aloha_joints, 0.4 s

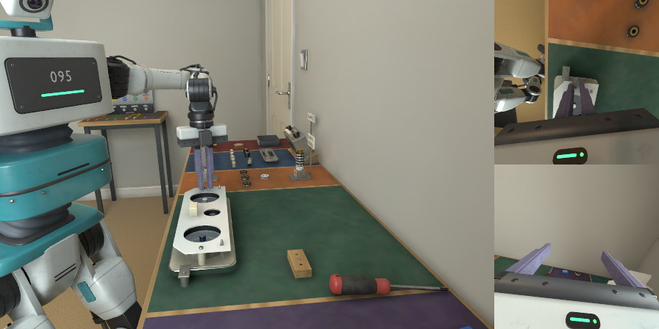R joints 40 53 26 139 -103 83 17, 428 -273 496, 91 41 -7, 42 -90 11, 128. L joints 74 76 -82 138 82 -88 15, 298 279 68, 0 0 -100, 74 67 0, 14. Torso joints 337. Base. Camera 737 -504 395, -35 89 -29, 93 36 -3
[1.298, 1.321, -1.429, 2.417, 1.438, -1.537, 0.253, 0.11, 0.703, 0.933, 0.454, 2.426, -1.793, 1.444, 0.295, 1.00, 0.337, 0.000, 0.000, 0.000]

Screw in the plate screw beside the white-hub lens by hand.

[1.298, 1.321, -1.429, 2.415, 1.439, -1.537, 0.251, 0.02, 0.704, 0.934, 0.452, 2.426, -1.794, 1.444, 0.296, 1.00, 0.337, 0.000, 0.000, 0.000]
